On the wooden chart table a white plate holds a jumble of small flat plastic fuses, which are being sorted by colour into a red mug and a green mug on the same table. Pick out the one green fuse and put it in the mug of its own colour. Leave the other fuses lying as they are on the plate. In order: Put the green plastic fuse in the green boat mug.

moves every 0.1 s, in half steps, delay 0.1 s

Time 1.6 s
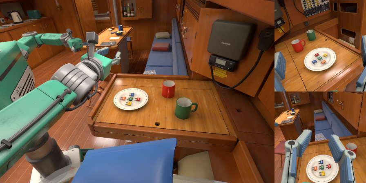C535 R477544374526505596589536474033e435539240 L417567466576507435435498424116e296565528

R544548572488524529500
R538552569489524528500e543430603
R531558569488526526500e539440608 L497496497
R526562565485526527500e534448611
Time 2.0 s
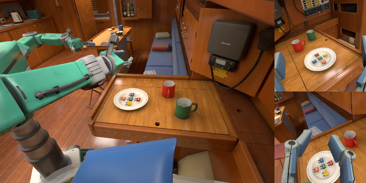C535 R487555390539520590574551456033e444521260 L417567466576507435435498424116e296565528

R519568561483524525500e526450617
R513570559483524523500e522460619
R506572555480526520500e516470622
R500576550479526521500e506470629
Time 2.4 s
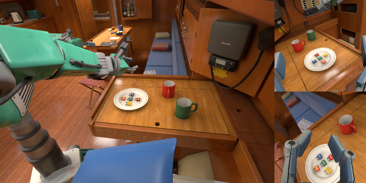C535 R491570404549539578554556437033e450511284 L417567466576507435435498424116e296565528

R495576546479526519500
R489576543477524517500
R482576540477524517500
R477574536476526516500
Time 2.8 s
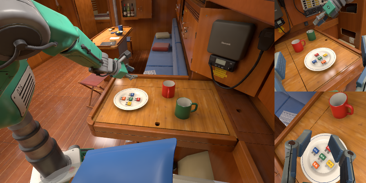C535 R489588415555558560534550420033e449505312 L417567466576507435435498424116e296565528

R471574533474524515500e451492643
R468572531474524515500e445504637
R467570529474524515500
R467570527474524512500
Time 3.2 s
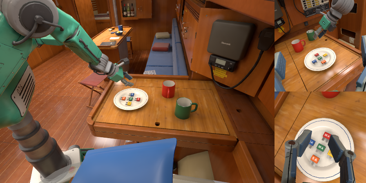C535 R483605423557574536513536407033e439504341 L417567466576507435435498424116e296565528

R469568526472522511500e500562579
R471568525471522512500e531586556
R480566520471522512500e544600543
R491564516474520509500e543610539
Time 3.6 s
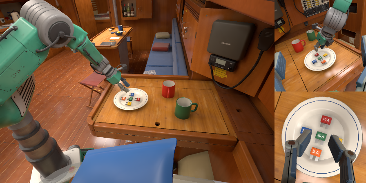C535 R477620429554583510494515401033e438516359 L417567466576507435435498424116e296565528

R502550510481516507500e529592530
R507534501485510505500e517568520 L497496497
R507514498493504502500e508538512
R501504496497502500500e503520505
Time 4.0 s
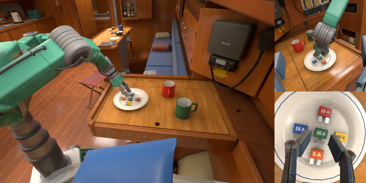C535 R478630431550586492484500401033e444534365 L417567466576507435435498424116e296565528

hold
hold
hold
R498498499
R500500497
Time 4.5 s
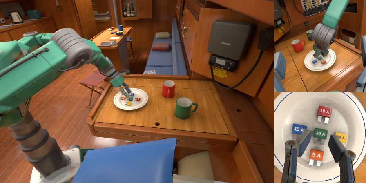C535 R478630431550586491484500401033e445536365 L417567466576507435435498424116e296565528

R501506496
R502510494
R504512493
R505512494
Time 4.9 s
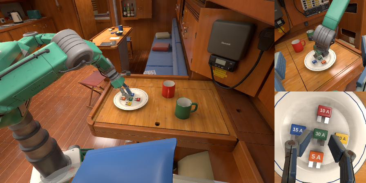C535 R479633431550586491483500401033e445537365 L417567466576507435435498424116e296565528

R507512495
R505510497
R505508497
R505508497
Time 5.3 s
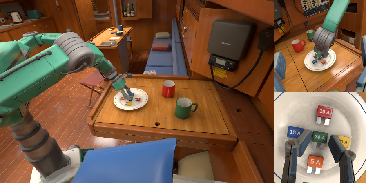C535 R480636430550586491484500401033e446539365 L417567466576507435435498424116e296565528

R505508497
R504506495
R501502496
hold
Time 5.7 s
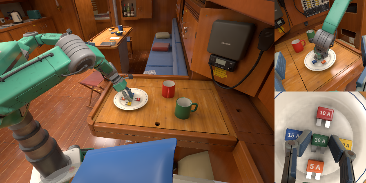C535 R481638430550586491484500401033e446541366 L417567466576507435435498424116e296565528

R500496497501500498493
hold
hold
hold
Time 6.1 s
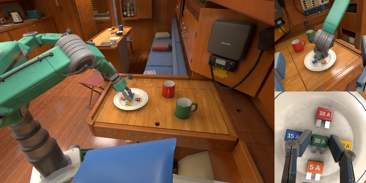C535 R482638430550586492483500401030e446541366 L417567466576507435435498424116e296565528

hold
hold
R498498499502500501494
hold
R497490497500500500500
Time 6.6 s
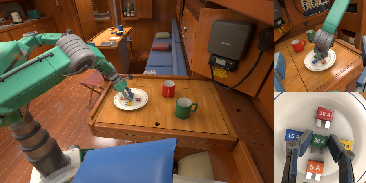C535 R482638430550586492483501401029e447541365 L417567466576507435435498424116e296565528

R498478496
R501456496
R505438494
R523422485500496500500
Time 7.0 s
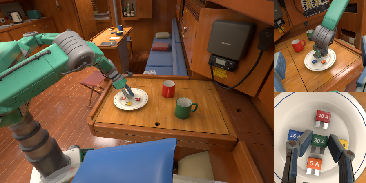C535 R482632430550586492484500401029e446538364 L417567466576507435435498424116e296565528

R544416477500488503500
R564424465500484503500
R579442457500484503500
R590458453500484503500
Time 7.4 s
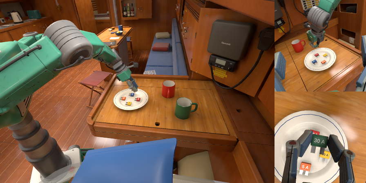C535 R492616425550587496493500400029e450529354 L417567466576507435435498424116e296565528

R595472450500484503500
R594484449500484503500
R597488449500484503500
R597492449500484500500
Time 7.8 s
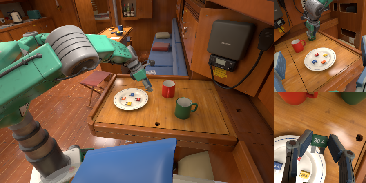C535 R513611415547588502504500400029e457530341 L417567466576507435435498424116e296565528

R597498449500484500500
R594502449500484503500
R595504450500484503500
R591506452500484500500
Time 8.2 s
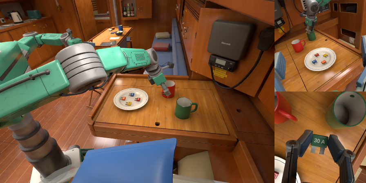C535 R535611405544589507516500401029e463538333 L417567466576507435435498424116e296565528

R586506455500486500500
R569504462500488500500
R546504474500492500500
R523500485501496498500
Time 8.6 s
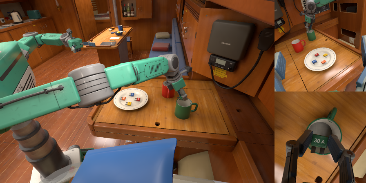C535 R553613396542590511526500403029e466551333 L417567466576507435435498424116e296566528

R505498494501498498500
hold
R497496497
hold
hold
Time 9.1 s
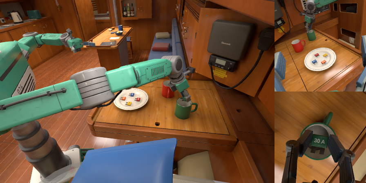C535 R555613395543590513527501404029e466553334 L417567466576507435435498424116e296566528

hold
hold
R494494495
hold
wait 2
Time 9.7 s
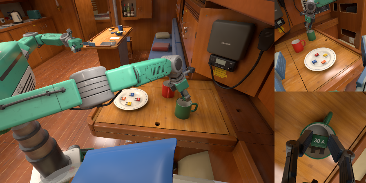C535 R555613395543589512527500404029e466553334 L417567466576507435435498424116e296566528

R495506496
R494514495498500499500
R495518496
R497518497
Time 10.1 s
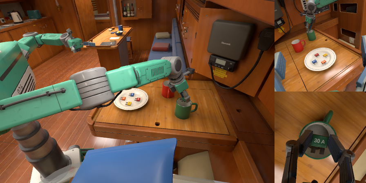C535 R554615395543589512527500404029e467553333 L417567466576507435435498424116e296566528

R497520497
R495520496
R497516497
R498510496500500500510
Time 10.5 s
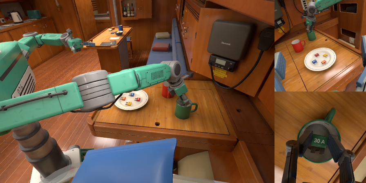C535 R554619395543589512527500404029e467556333 L417567466576507435435498424116e296566528

R497504497500500500503
hold
hold
hold
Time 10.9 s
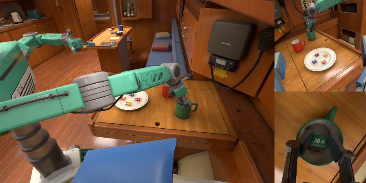C535 R554621395543589512527500404033e467557334 L417567466576507435435498424116e296566528

hold
hold
hold
hold
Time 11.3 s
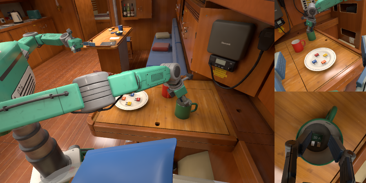C535 R554621395543589512527500404033e467557334 L417567466576507435435498424116e296566528

R498484496
R498468496
R494452495
R488442492500500500540
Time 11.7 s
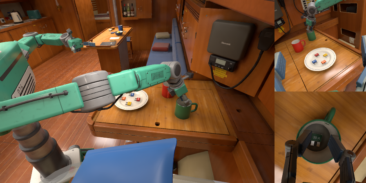C535 R554618395543589512527500404033e467555334 L417567466576507435435498424116e296566528

R472430484500500500540
R456426478500500500540
R445432472502500501540
R444446470502500501540
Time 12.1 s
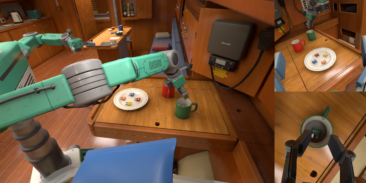C535 R549605392544589512527499404032e467543325 L417567466576507435435498424116e296566528

R456462475500500500540e490454462
R472478484499500502540e492474482
R485490493500500503540e497492497
R494496495500500503540
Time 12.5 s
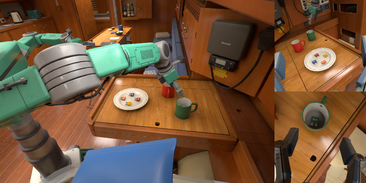C535 R540596388544589512527500404072e465532315 L417567466576507435435498424116e296565528

R497498497500500500540
R500498497500500500531
hold
hold
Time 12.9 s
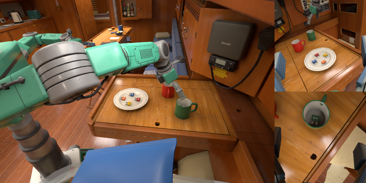C535 R539596387543589512527500404112e464531315 L417567466576507435435498424116e296566528

R497498497
hold
hold
hold
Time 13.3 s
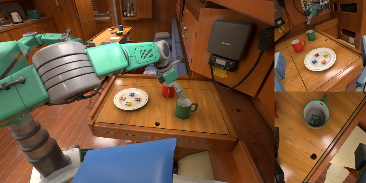C535 R539596388543590512527500404116e464531315 L417567466576507435435498424116e296566528

hold
hold
R500496497
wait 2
R500498497
hold
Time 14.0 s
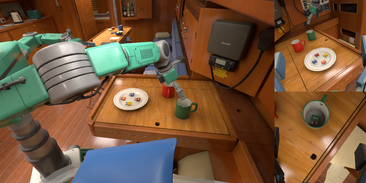C535 R540596388543590512527500404116e464532315 L417567466576507435435498424116e296566528

hold
hold
hold
hold
